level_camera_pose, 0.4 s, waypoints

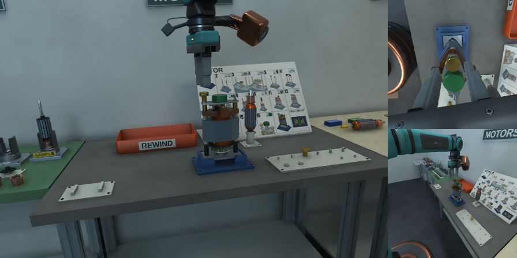R 21 68 683, 0 100 0, -34 0 94, 34. Base. Camera 313, -2 28 96, 100 6 0
R505517421500600500466500594034 B500500500

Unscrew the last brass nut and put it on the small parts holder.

R505523421
